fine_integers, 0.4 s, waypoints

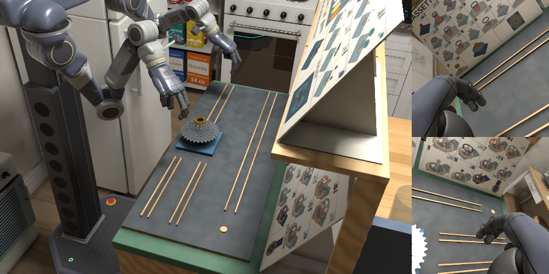R 386 -102 205, 0 0 -100, 87 -50 0, 70, tips 15 4 124, 24 89 125, 6 89 125, -10 40 66, -21 39 59. L 435 291 155, 0 0 -100, -100 0 0, 53, tips 15 -13 125, 23 -81 126, 6 -81 125, -10 -40 66, -21 -39 59. Base. Camera 780 -1077 899, -23 76 -61, 95 30 3
38635,-10176,20467,-27184,-15662,22,6983,1465,414,12417,2389,8898,12521,620,8897,12498,-992,4040,6561,-2110,3897,5921,43460,29129,15469,22236,-22192,45,5327,1474,-1253,12461,2340,-8083,12583,646,-8078,12517,-980,-4004,6614,-2111,-3937,5914,0,0,0

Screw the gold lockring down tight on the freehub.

done
